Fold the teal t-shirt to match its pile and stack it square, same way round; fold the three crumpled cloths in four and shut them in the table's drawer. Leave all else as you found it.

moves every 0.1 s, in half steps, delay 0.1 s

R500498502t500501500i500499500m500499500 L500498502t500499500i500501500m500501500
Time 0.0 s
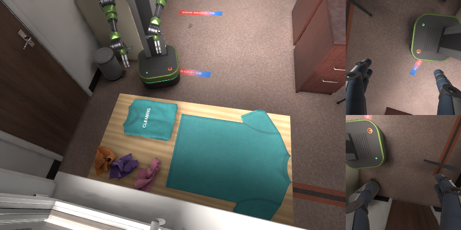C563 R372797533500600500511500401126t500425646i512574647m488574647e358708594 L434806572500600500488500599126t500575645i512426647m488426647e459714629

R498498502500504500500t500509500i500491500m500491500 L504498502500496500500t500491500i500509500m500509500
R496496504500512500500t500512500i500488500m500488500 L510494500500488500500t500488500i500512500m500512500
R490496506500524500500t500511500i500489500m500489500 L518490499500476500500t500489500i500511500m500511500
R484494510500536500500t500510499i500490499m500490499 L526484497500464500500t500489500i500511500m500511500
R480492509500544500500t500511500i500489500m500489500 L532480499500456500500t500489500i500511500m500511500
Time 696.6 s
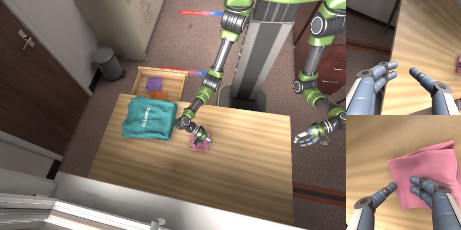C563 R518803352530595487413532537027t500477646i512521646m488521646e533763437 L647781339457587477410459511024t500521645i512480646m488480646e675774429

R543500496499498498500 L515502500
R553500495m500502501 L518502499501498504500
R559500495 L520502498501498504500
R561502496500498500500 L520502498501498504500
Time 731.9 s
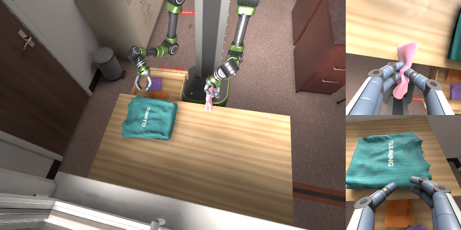C563 R415774445485572432402498519027t500477646i512521646m488522647e464776536 L528770422490598482401492514000t500507646i512494648m488494647e576770491

B464437500
B465439500
B467442500
L502498501 B469445500
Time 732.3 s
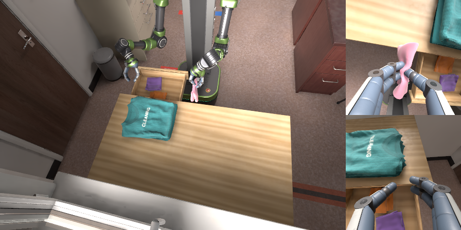C563 R393774464485572432402498519027t500477646i512521646m488522647e441776556 L506770442490598482401492514000t500507646i512494648m488494647e554770511

B471449500
B473453500
B476458500
B479463500
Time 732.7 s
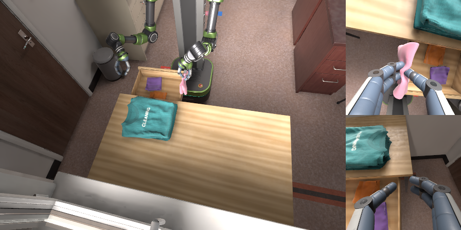C563 R375774480485572432402498519027t500477646i512521646m488522647e423776572 L488770457490598482401492514000t500507646i512494648m488494647e536770527

B482468500
B485473500
B488478500
B491484500
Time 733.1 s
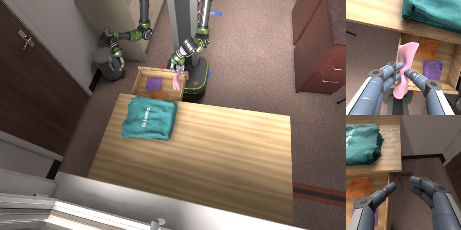C563 R365774490485572432402498519027t500477646i512521646m488522647e411776582 L477770467490598482401492514000t500507646i512494648m488494647e524770538

B494490500
hold
hold
hold
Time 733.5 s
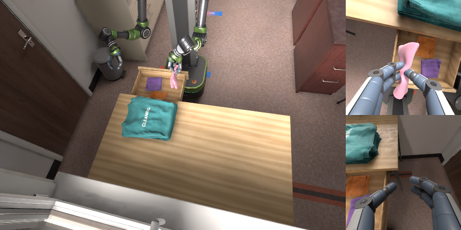C563 R361774492485572432402498519027t500477646i512521646m488522647e407776586 L474770470490598482401492514000t500507646i512494648m488494647e520770541

hold
hold
hold
hold
